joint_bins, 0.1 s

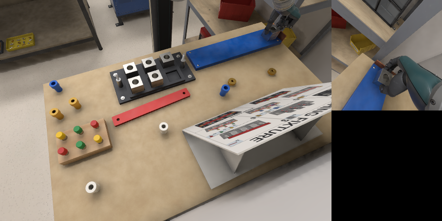R joints 77 -3 -87 67 92 -54 -28, 503 273 907, 1 0 -100, -4 100 0, 41, tips 15 19 124, 24 74 126, 7 75 125, -10 40 66, -21 40 59. Torso joints 695. Base. Camera 920 -376 1386, -43 17 -89, 37 93 0

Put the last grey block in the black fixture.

128 128 128 128 128 128 128 66 129 140 124 127 121 127 128 122 127 128 128 126 128 128 127 128 128 128 128
